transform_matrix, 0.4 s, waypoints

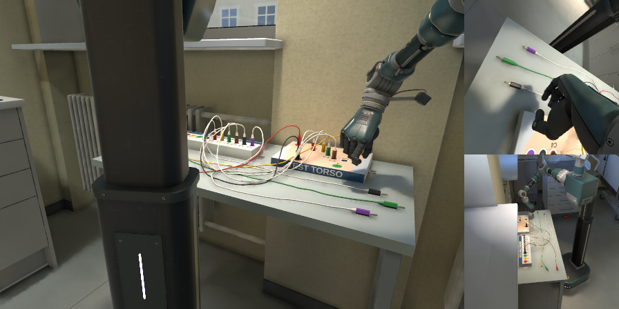R 276 -442 68, 22 -7 -97, -74 64 -22, 10, tips 17 29 106, 17 65 108, 6 43 74, -10 40 66, -22 39 59. Base. Camera -495 -178 338, 94 10 -32, 11 -99 1
matrix: -0.640 -0.735 0.222 0.276 -0.763 0.643 -0.072 -0.442 -0.090 -0.215 -0.972 0.068; gripper: 0.010; thumb: 0.017 0.029 0.106; index: 0.017 0.065 0.108; middle: 0.006 0.043 0.074; ring: -0.010 0.040 0.066; little: -0.022 0.039 0.059
base: 0.000 0.000 0.000

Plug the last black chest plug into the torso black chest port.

matrix: -0.440 -0.893 -0.088 0.241 -0.841 0.445 -0.307 -0.455 0.314 -0.061 -0.948 0.046; gripper: 0.009; middle: 0.006 0.043 0.073; ring: -0.010 0.041 0.065; little: -0.021 0.039 0.059
base: 0.000 0.000 -0.001
